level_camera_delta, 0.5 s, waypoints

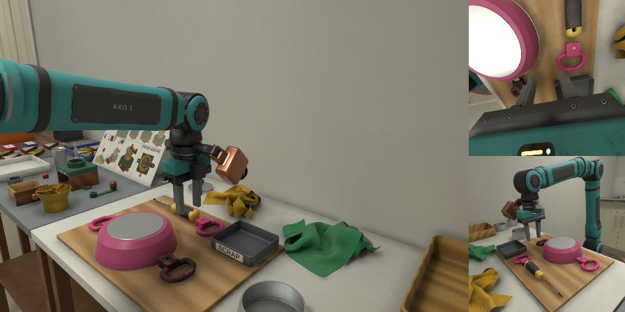R -103 333 695, 1 100 0, 64 -1 77, 43. Camera 440, 1 29 96, 100 -2 0

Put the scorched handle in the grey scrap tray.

R466512399500500500507
